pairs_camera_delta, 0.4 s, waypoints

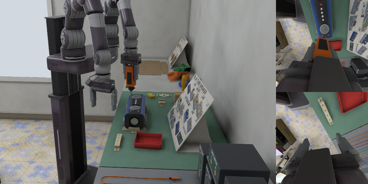R -155 62 1290, -1 94 33, 92 14 -36, 94. L -35 -77 1467, 0 95 33, 92 13 -38, 46. Base. Camera 697, 1 -94 -33

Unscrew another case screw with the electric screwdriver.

R: position x=+0 y=+0 z=+0 | L: position x=+7 y=-50 z=+140 rotation rx=+0.3 ry=-0.1 rz=+0.2 grip=-10 | base forward=+0 left=+0 turn_left=+0.0
